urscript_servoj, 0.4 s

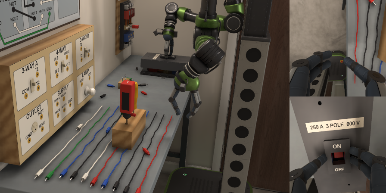R joints 11 -23 122 40 -104 88, 311 -197 957, -1 -1 -100, -1 -100 1, 44, tips 0 -30 145, 12 31 147, -12 31 146. L joints 98 -14 114 40 -106 82, 109 510 952, 0 6 -100, 99 -13 -1, 25, tips 0 21 146, 12 -20 147, -12 -21 147. Torso joints 782. Base. Camera -35 1703 1492, 22 -90 -38, -97 -25 4
servoj([0.1912, -0.3934, 2.1278, 0.6956, -1.8177, 1.5359]) # right
rq_move(166) # right
set_thumb([0.000, -0.030, 0.145]) # right
set_index([0.012, 0.031, 0.147]) # right
set_middle([-0.012, 0.031, 0.146]) # right
servoj([1.7132, -0.2442, 1.9963, 0.7037, -1.8448, 1.4389]) # left
rq_move(205) # left
set_thumb([0.000, 0.021, 0.146]) # left
set_index([0.012, -0.020, 0.147]) # left
set_middle([-0.012, -0.021, 0.147]) # left
set_torso([0.782])
set_base([0.000, 0.000, 0.0000])

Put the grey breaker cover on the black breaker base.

servoj([0.1886, -0.3931, 2.1013, 0.6917, -1.7961, 1.5206]) # right
rq_move(196) # right
set_thumb([0.000, -0.010, 0.139]) # right
set_index([0.012, 0.013, 0.142]) # right
set_middle([-0.012, 0.014, 0.142]) # right
rq_move(204) # left
set_thumb([0.000, 0.022, 0.146]) # left
